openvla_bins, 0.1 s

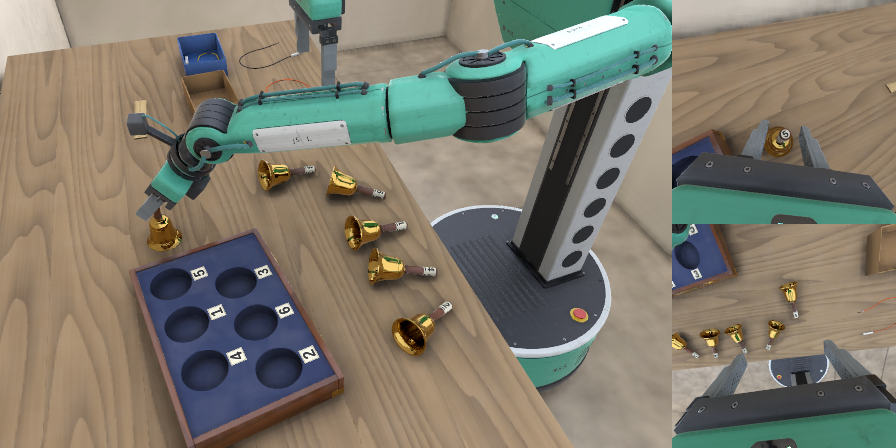R -34 -265 913, -1 72 70, -36 -65 67, 110. L -303 -37 927, -63 45 63, 21 -68 71, 44. Camera 1509, 1 -72 -70

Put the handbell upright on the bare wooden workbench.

128 128 128 128 128 128 255 135 124 122 128 128 128 102
